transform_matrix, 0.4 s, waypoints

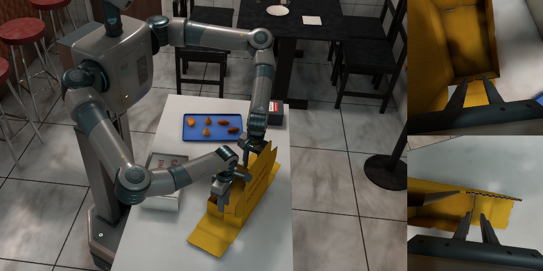R 611 -131 108, 0 0 -100, 3 -100 0, 30. L 607 121 84, -1 0 -100, -100 2 1, 46. Base. Camera 1052 -1014 1371, -38 63 -67, 85 52 0
right matrix: 1.000 0.028 0.005 0.611 0.028 -1.000 0.000 -0.131 0.005 0.000 -1.000 0.108; gripper: 0.030
left matrix: -0.024 -1.000 -0.007 0.607 -1.000 0.024 0.000 0.121 0.000 0.007 -1.000 0.084; gripper: 0.046
base: 0.000 0.000 0.000

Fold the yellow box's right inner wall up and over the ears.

right matrix: 0.782 0.623 0.001 0.610 0.623 -0.782 0.004 -0.219 0.004 -0.002 -1.000 0.112; gripper: 0.027
left matrix: -0.023 -1.000 -0.003 0.606 -1.000 0.023 0.002 0.122 -0.002 0.003 -1.000 0.073; gripper: 0.047
base: 0.000 0.000 0.001
